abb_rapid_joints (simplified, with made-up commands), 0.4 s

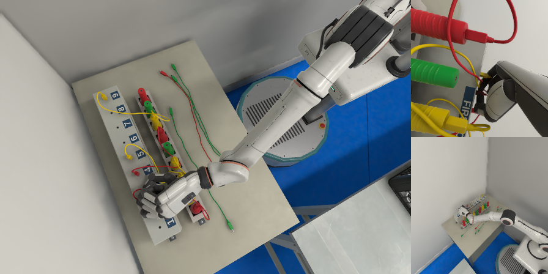R joints -20 63 70 56 -46 -88, 947 150 159, 66 -65 -38, 74 66 16, 0, tips 21 53 153, 26 80 156, 9 62 95, -14 60 84, -31 57 77. Torso joints 579. Base. Camera 849 273 891, -20 -25 -95, -89 45 7
MoveAbsJ [-19.5,63.2,70.3,56.0,-45.9,-87.6], v10, fine, tool0;
g_MoveTo 0.0;
Set_thumb [21.2,52.9,152.6];
Set_index [25.8,80.4,156.3];
Set_middle [9.2,62.0,95.1];
Set_ring [-14.2,59.7,84.0];
Set_little [-31.0,57.3,76.9];
Set_torso [578.9];
Set_base [0.0,0.0,0.0];

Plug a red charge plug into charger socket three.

MoveAbsJ [-20.8,61.0,72.8,57.4,-47.4,-88.0], v60, fine, tool0;
g_MoveTo 9.5;
Set_thumb [25.2,45.0,154.2];
Set_index [25.1,87.8,156.5];
Set_middle [9.2,62.0,105.8];
Set_ring [-14.2,58.3,91.0];
Set_little [-29.7,55.5,84.7];
Set_torso [579.7];
Set_base [-0.2,-0.1,0.0];
